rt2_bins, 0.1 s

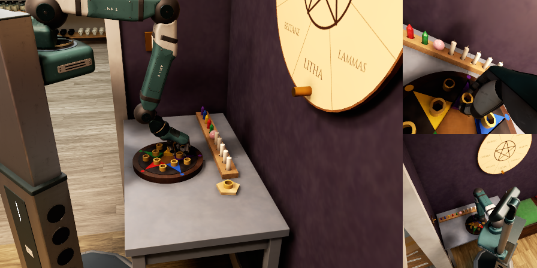R 394 -199 42, 21 16 -96, 58 -81 -1, 12, tips 15 27 124, 15 65 125, 7 43 67. Base. Camera -519 -1061 782, 68 57 -46, 64 -77 1

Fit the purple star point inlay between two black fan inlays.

0 130 126 128 128 128 128 255 128 128 128 128 128 128 128 128 128 128 128 128
